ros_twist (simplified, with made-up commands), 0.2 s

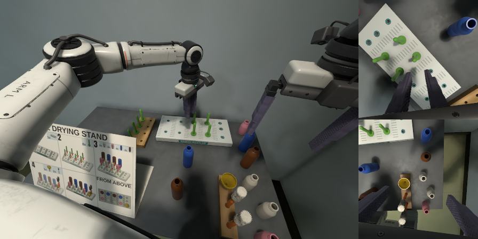R 418 -140 313, 0 0 -100, 0 -100 0, 128. L 581 134 172, 5 -4 -100, -94 34 -6, 29. Base. Head 20 44. Camera 147 28 560, 67 25 -70, 34 -94 0

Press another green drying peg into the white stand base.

right_twist: {linear: {x: 0.000, y: 0.000, z: 0.000}, angular: {x: 0.00, y: 0.00, z: 0.00}}
right_gripper: {position: 0.128}
left_twist: {linear: {x: -0.016, y: 0.210, z: 0.092}, angular: {x: -0.03, y: -0.20, z: -0.66}}
left_gripper: {position: 0.029}
cmd_vel: {linear: {x: 0.000, y: 0.000}, angular: {z: 0.00}}
head: {pan: 0.00, tilt: 0.00}
